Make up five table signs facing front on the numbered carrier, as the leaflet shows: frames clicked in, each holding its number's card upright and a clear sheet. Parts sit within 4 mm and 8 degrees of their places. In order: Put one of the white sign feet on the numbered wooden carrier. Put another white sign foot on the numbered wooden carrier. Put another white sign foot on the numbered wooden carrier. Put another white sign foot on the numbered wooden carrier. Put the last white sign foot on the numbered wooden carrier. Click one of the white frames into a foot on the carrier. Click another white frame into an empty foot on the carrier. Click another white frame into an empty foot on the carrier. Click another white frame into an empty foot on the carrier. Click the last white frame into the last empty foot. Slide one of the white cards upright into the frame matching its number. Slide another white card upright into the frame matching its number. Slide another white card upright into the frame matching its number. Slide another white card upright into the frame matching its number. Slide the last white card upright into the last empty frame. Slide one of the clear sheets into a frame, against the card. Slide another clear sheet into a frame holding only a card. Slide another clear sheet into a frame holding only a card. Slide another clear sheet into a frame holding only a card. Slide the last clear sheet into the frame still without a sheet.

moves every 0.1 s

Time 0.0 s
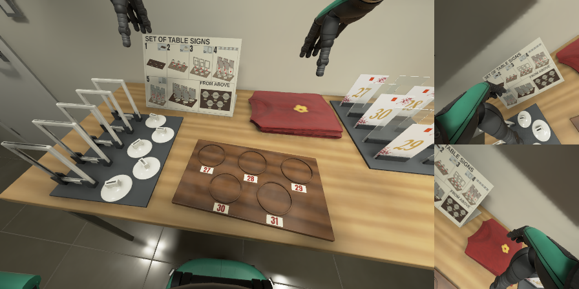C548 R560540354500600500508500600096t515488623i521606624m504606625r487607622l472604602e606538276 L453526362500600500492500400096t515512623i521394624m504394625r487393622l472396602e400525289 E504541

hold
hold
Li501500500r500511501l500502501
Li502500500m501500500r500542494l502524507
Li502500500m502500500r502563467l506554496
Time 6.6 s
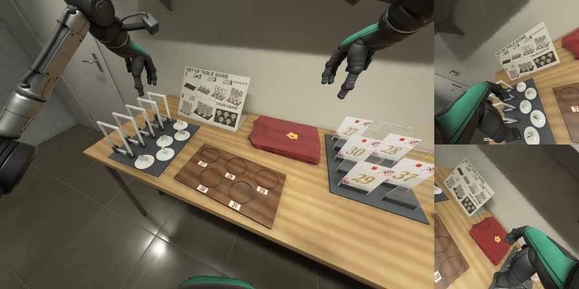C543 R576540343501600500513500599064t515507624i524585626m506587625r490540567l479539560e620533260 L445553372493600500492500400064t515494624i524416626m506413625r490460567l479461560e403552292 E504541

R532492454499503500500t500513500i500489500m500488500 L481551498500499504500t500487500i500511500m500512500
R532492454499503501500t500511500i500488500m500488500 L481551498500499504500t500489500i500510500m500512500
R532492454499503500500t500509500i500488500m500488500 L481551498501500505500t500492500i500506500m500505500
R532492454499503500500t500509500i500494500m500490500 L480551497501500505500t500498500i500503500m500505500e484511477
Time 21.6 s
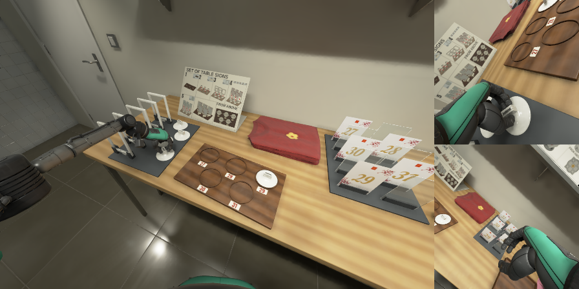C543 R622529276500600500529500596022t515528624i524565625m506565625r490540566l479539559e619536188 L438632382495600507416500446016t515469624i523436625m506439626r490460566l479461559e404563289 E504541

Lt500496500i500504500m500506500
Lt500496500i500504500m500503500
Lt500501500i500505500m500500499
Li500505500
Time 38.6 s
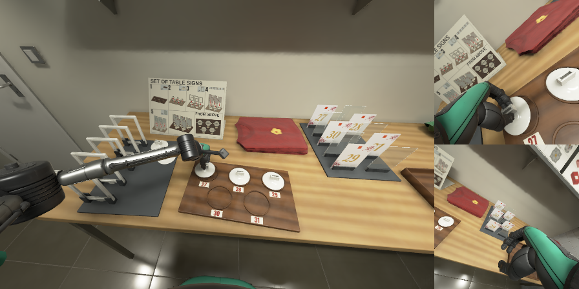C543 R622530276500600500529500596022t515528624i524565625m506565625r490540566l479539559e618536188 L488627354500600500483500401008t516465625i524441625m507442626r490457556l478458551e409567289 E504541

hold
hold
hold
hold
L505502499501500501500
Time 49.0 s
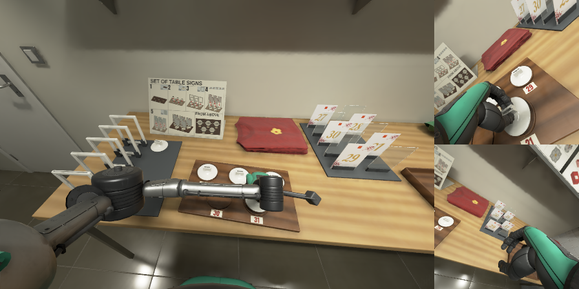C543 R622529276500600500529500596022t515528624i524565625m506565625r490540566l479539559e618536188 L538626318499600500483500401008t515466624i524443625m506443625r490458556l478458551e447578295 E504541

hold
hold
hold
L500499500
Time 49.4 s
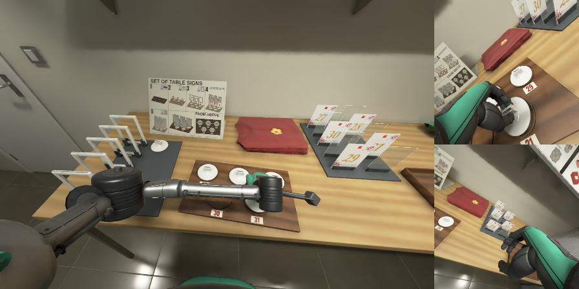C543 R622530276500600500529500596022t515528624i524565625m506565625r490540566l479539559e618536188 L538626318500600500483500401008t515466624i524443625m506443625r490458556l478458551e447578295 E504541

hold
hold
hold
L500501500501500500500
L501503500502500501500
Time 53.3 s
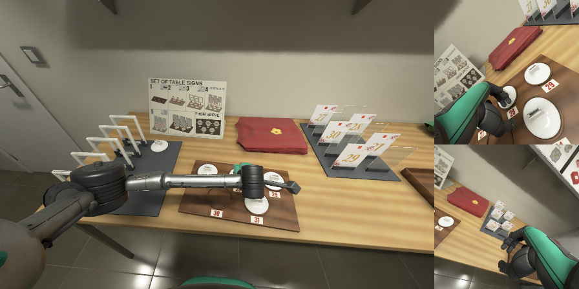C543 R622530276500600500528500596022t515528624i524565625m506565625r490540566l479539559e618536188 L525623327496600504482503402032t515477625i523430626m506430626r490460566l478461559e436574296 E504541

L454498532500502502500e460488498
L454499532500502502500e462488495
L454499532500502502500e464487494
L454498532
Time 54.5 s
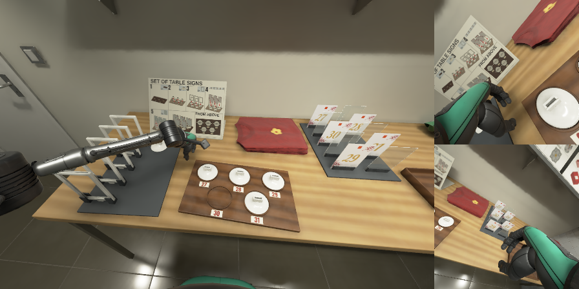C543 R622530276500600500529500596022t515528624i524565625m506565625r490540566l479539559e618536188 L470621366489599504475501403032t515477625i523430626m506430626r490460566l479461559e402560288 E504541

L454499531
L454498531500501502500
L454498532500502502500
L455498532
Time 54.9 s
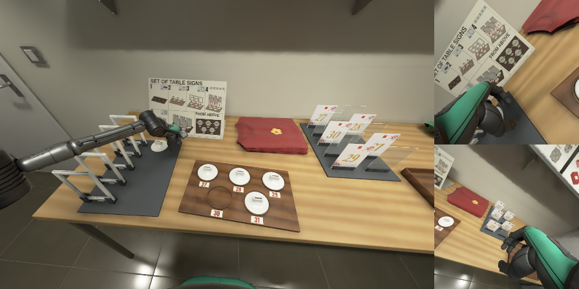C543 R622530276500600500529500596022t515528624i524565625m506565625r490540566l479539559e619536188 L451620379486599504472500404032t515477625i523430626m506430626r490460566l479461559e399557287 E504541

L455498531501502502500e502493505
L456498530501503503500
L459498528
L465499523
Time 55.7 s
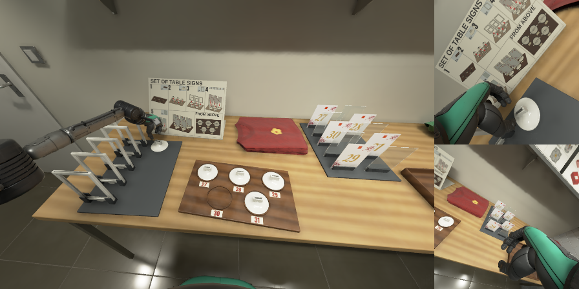C543 R622530276500600500529500596022t515528624i524565625m506565625r490540566l479539559e618536188 L426620397484598506469500405032t515477625i523430626m506430626r490460566l479461559e404555291 E504541

hold
hold
hold
L501509501500502500500
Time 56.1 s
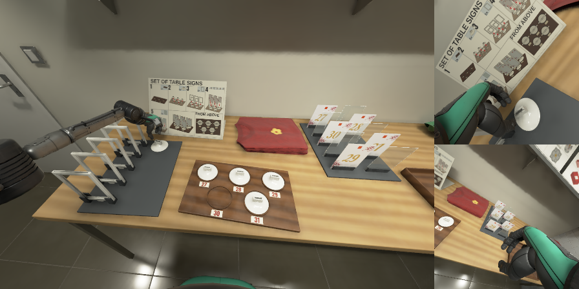C543 R622530276500600500529500596022t515528624i524565625m506565625r490540566l479539559e618536188 L426620397483598506469501405032t515477625i523430626m506430626r490460566l479461559e404555291 E504541

L501519502499504500500
L502525502499504500500
L501523502t500496500i500503500m500504500
L500521501t500494500i500506500m500506500
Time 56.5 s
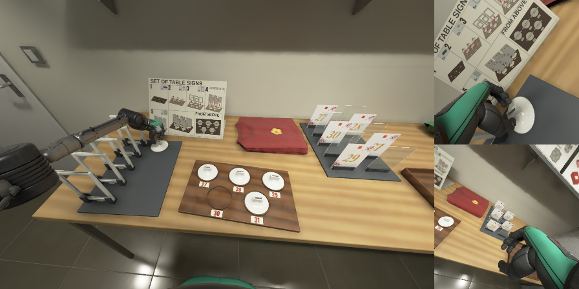C543 R622530276500600500529500596022t515528624i524565625m506565625r490540566l479539559e618536187 L427629397484599506465500406028t515475625i523432626m506432626r490460566l479461559e408559293 E504541

L500517500t500494500m500506500
L500511499t500495500i500506500m500506500
Lt500495500i500506500m500506500
Lt500495500i500506500m500506500
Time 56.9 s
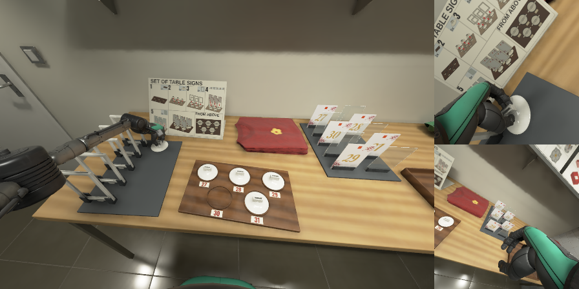C543 R622530276500600500529500596022t515528624i524565625m506565625r490540566l479539559e618536188 L427633397484599506465500406013t515468625i524440626m506440626r490460566l479461559e410561293 E504541

Lt500495500i500506500m500506500
Lt500500499i500503499m500507499
Lt500493498i499504499m500504498r500500499
Lt501485495i499505497m499505496r500500497l500500498
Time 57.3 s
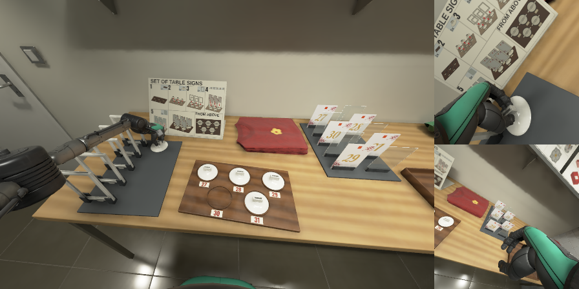C543 R622530276500600500529500596022t515528624i524565625m506565625r490540566l479539559e618536188 L427633397484598506465500406010t515468625i523442626m507443626r490460566l479461559e409561293 E504541

Lt502479493i499507497m499506496
Li499508497m499507496r500500497l501500497
Lt502483494m500508496r500500497
Lr500500497l501499498
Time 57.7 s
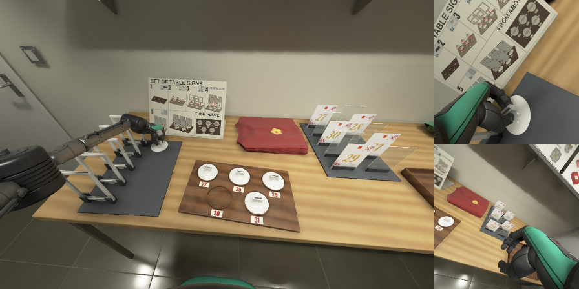C543 R622530276500600500529500596022t515528624i524565625m506565625r490540566l479539559e618536188 L427633397484598506465500406008t515466624i524442625m506442625r490460562l479461556e409561293 E504541

Lr500500497l500500498
L500498500
L500488500r500499497l500500498
L501476499
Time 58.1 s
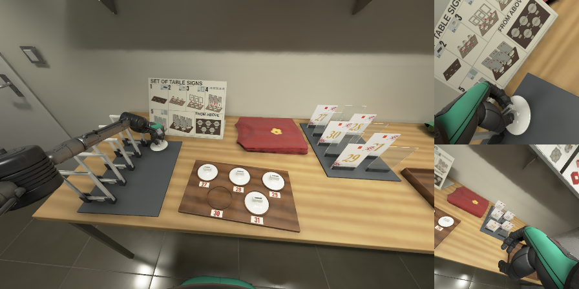C543 R622530276500600500529500596022t515528624i524565625m506565625r490540566l479539559e618536187 L427630397484598506465500406008t515466624i524442625m507442625r490460559l479460554e409561293 E504541

L509468492r500499498l500499498e481484494
L518469482500499500500
L529478472500498500500r500499498l500499498
L536488466500497500500
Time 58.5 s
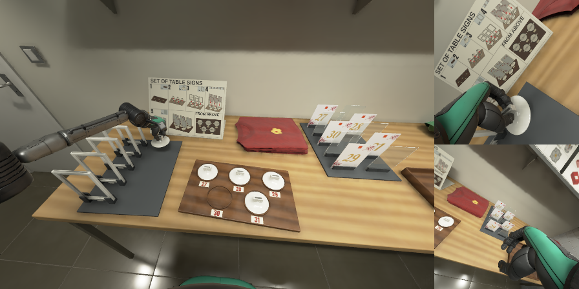C543 R622529276500600500529500596022t515528624i524565625m506565625r490540566l479539559e619536188 L435619389483598506467501406008t515466624i524442625m507442625r490459557l478459551e400555289 E504541

L541496462499497500500
L541499461499497500500i498509497r499498499l500499500
L541501461499497500500
L541501461500497500500
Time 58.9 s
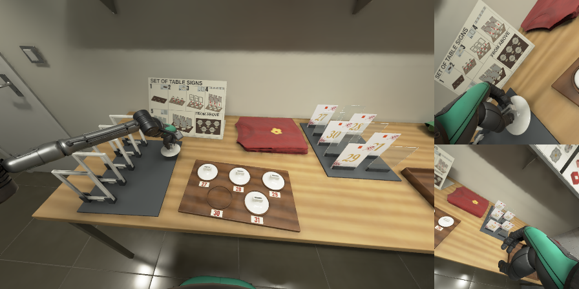C543 R622529276500600500529500596022t515528624i524565625m506565625r490540566l479539559e619535188 L451619374483598505471500404008t515466624i524442625m507442625r490457556l478458551e396555285 E504541

L541500462500497500500
L541500462499497500500e505503503
L541500462499497500500
L541500462500497500500
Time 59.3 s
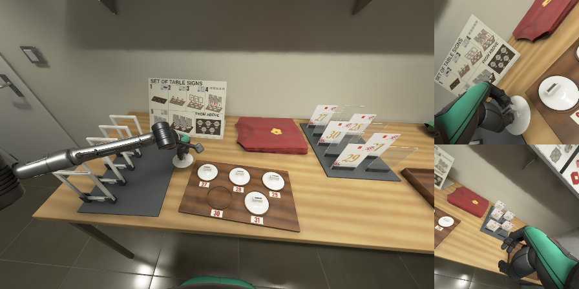C543 R622530276500600500528500596022t515528624i524565625m506565625r490540566l479539559e619536188 L467619358483598505475500403008t515466624i524442625m507442625r489457556l478458551e398558286 E504541

L541501461500497500500
L540501462499497500500
L541500462499497500500
L541500462500497500500e523511512
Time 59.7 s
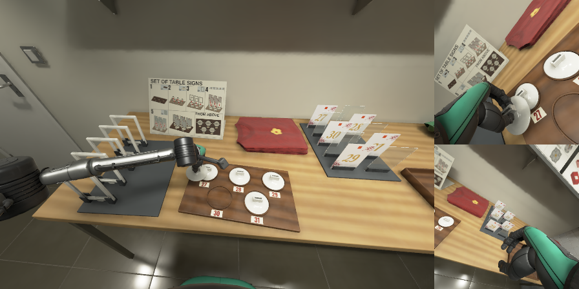C543 R622530276500600500529500596022t515528624i524565625m506565625r490540566l479539559e619536188 L484619343483598504479500402008t515466624i524442625m507442625r489457556l478458551e404563289 E504541

L541501462500497500500e527512513
L540502463500496500500e531514512
L538507463e533517510
L535510467e531516506
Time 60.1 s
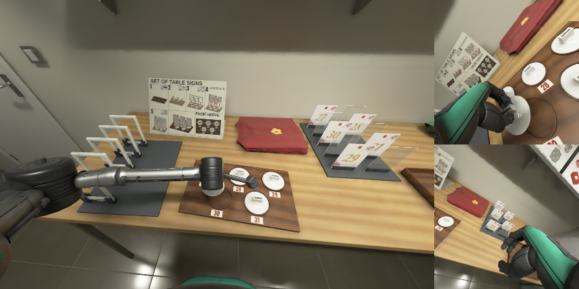C543 R622529276500600500529500596022t515528624i524565625m506565625r490540566l479539559e618535188 L499621328483598504484501401008t515466624i524442625m507442625r489457556l478458551e416568293 E504541

L523517478e521514502
L510519491
L501515498
hold
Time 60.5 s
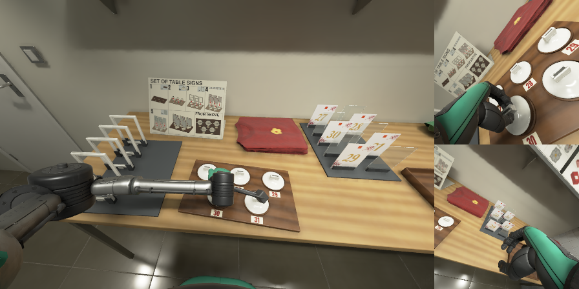C543 R622529276500600500529500596022t515528624i524565625m506565625r490540566l479539559e618536188 L504627324482598503483500401008t515466624i524442625m507442625r489457556l478458551e422573293 E504541

hold
hold
L500500500
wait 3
L500500500
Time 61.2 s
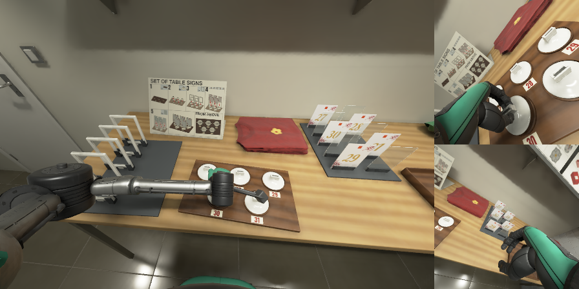C543 R622529276500600500529500596022t515528624i524565625m506565625r490540566l479539559e619536188 L504627324483598503483500401008t515466624i524442625m507442625r489457556l478458551e422573293 E504541

L500502501
L501504501
L501505501
L501505501
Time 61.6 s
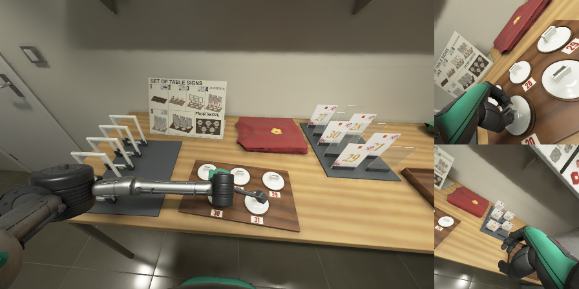C543 R622529276500600500529500596022t515528624i524565625m506565625r490540566l479539559e618536188 L504629324483598503483500401008t515466624i524442625m507442625r489457556l478458551e422573293 E504541

L500505501
L500505500
L500505499
L500505500
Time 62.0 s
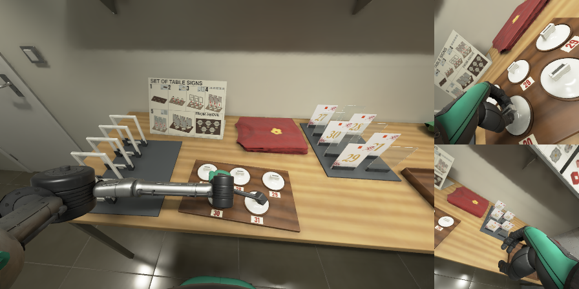C543 R622529276500600500529500596022t515528624i524565625m506565625r490540566l479539559e619536188 L504631324483598503483500401008t515466624i524442625m507442625r489457556l478458551e422574293 E504541

L499505500t503483494
L499505500
L500500500
hold
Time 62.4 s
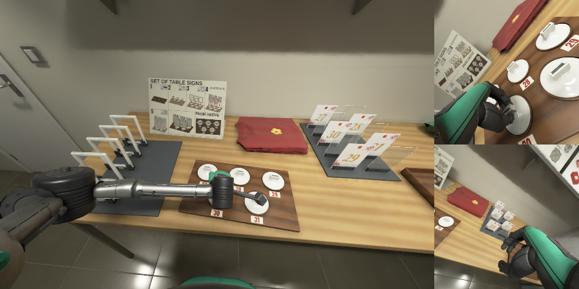C543 R622529276500600500529500596022t515528624i524565625m506565625r490540566l479539559e619536188 L504631324483598503483500401008t515466624i524442625m507442625r489457556l478458551e422574293 E504541

hold
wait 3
L499499500t502485495i498508497m499507497
L499498500t501493498i499504499m499503499
Lt500501500i501500500m501500500
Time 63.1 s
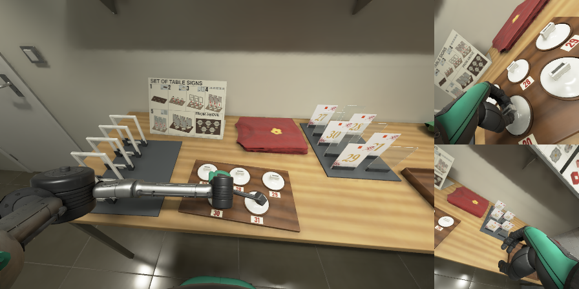C543 R622529276500600500529500596022t515528624i524565625m506565625r490540566l479539559e618536188 L504631324483598503483500401010t515466624i524442626m506442625r489457556l478458551e422574292 E504541

Lt500501500i500499500m500499500
L500499500t500501500i500498500m500498500
Lt500501500i500498500m500498500
Lt500503500i500496500m500496500
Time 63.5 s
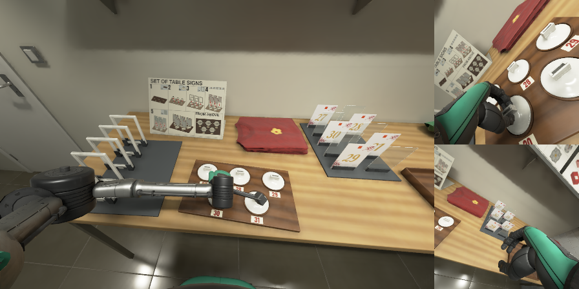C543 R622529276500600500529500596022t515528624i524565625m506565625r490540566l479539559e619536188 L504631324483598503483500401014t515469624i524439626m507440626r489457556l478458551e422574292 E504541

Lt500509500i500490500m500490500r500502504l501502503
Lt500508500r500501503l500501503
Lt500505500r500502506l500501504
Lr500500504
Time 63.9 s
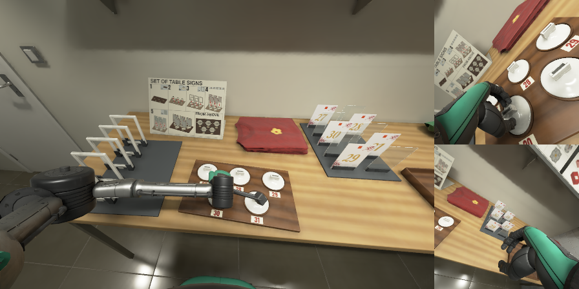C543 R622529276500600500529500596022t515528624i524565625m506565625r490540566l479539559e619536188 L504631324483598503483500401031t515476624i524430626m507430626r490459561l478460555e422574292 E504541

L500498500t500497500i500502500m500501500r500501506l501502505
L497486502t500492499i500504499m499504499r500501503
L492473505t500498500i500502500m500502500r500501503
L478469515500499499500m500501500
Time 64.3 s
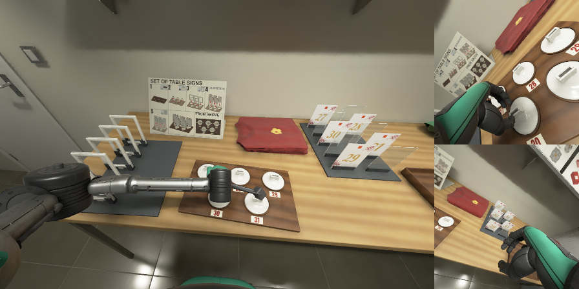C543 R622529276500600500529500596022t515528624i524565625m506565625r490540566l479539559e618536188 L502624326483598503483501401024t515472624i524433625m506433625r490460566l478461559e421572293 E504541

L464474523500499498500
L454479530500498498500e458477489
L451481530500499498500e459476486
L452481531500499497500e462477484
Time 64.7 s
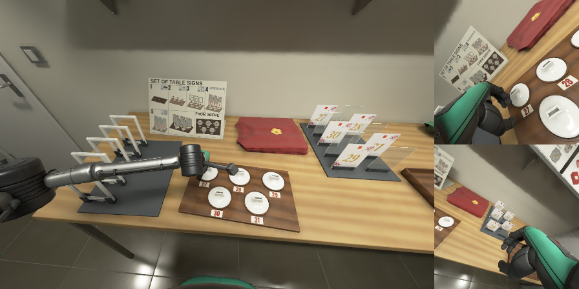C543 R622529276500600500528500596022t515528624i524565625m506565625r490540566l479539559e619536188 L484616337486599503485501401026t515474624i524432626m507433625r490460566l478461559e406564289 E504541

L453482530500499497500e466480482
L453481531501498498500e470481481
L452482531501498498500e474481481
L452482531
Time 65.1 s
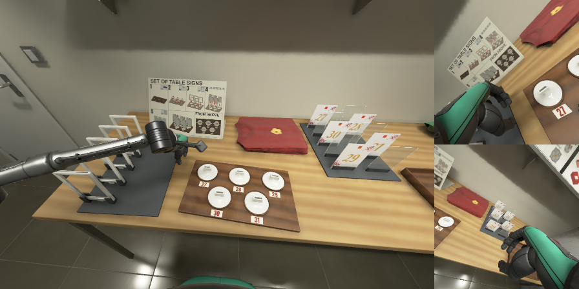C543 R622529276500600500529500596022t515528624i524565625m506565625r490540566l479539559e618536188 L465608350489599504487502401026t515474624i524432626m507433625r490460566l478461559e393556282 E504541

L452482531501499498500
L452482530501499498500
L452482530500499497500
L453481530500499497500
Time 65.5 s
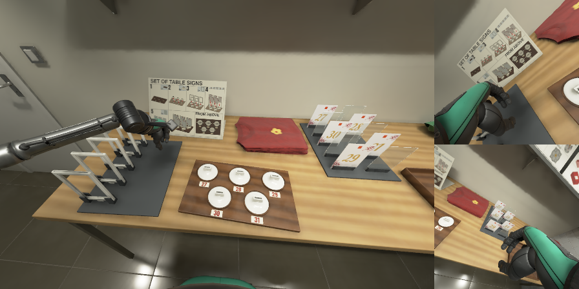C543 R622529276500600500529500596022t515528624i524565625m506565625r490540566l479539559e619536188 L449602361492600504488503401026t515474624i524432626m507433625r490460566l478461559e387551276 E504541

L453481531501498498500
L452482531501498498500
L453482531501499498500
L452483530501499498500
